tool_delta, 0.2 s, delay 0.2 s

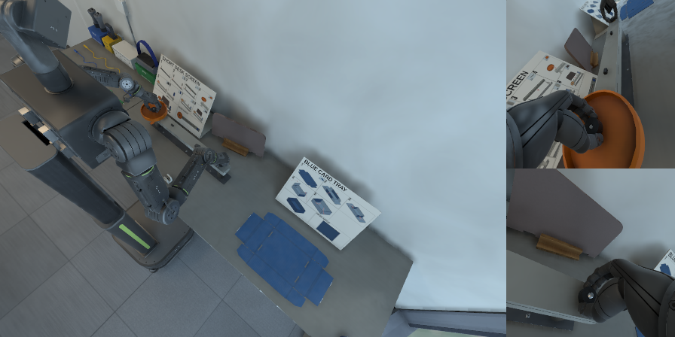R -32 1114 625, -1 100 1, 85 0 52, 22, tips 12 21 104, 20 55 105, 5 57 105, -8 34 48, -18 34 43. L -419 1110 937, -2 100 0, -100 -2 -1, 22, tips 12 -22 104, 20 -56 105, 4 -57 105, -8 -34 48, -18 -34 44. Base. Camera 1251, 10 87 47, 99 -12 0

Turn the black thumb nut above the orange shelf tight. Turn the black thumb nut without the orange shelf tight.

R499499499499499606485t505520494i498492498m500489496r499501499l500500500 L498500499502499604485t502481494i498508498m501510496r500499499l500499499 B500500500
